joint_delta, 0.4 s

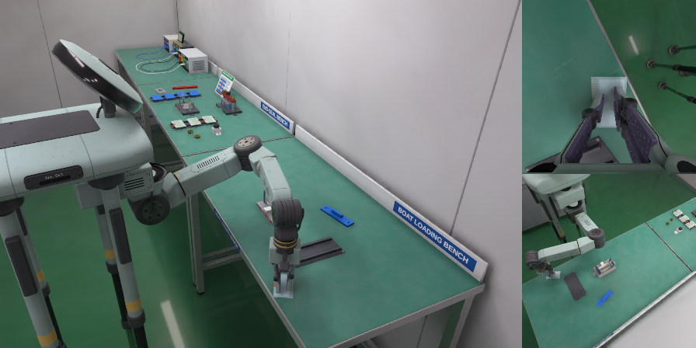R joints 2 107 86 108 73 89 15, 477 -397 20, 1 -1 -100, -81 58 -1, 17. Torso joints 575. Base. Camera -40 -1114 870, 45 75 -49, 86 -51 1

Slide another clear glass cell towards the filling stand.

R385518481609475478233501 B500500500
